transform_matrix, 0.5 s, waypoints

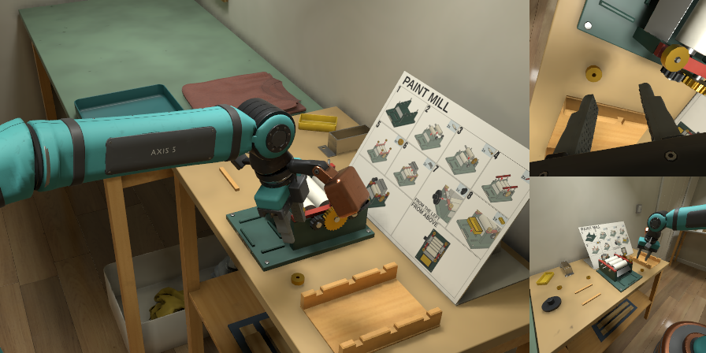R 554 172 117, 27 4 -96, 60 77 20, 44. Camera 280 -737 844, 20 81 -55, 97 -23 1
matrix: -0.752 0.601 0.272 0.554 0.633 0.773 0.039 0.172 -0.187 0.201 -0.962 0.117; gripper: 0.044

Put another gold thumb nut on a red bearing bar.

matrix: -0.902 -0.194 0.387 0.545 -0.166 0.981 0.105 0.143 -0.400 0.031 -0.916 0.071; gripper: 0.045
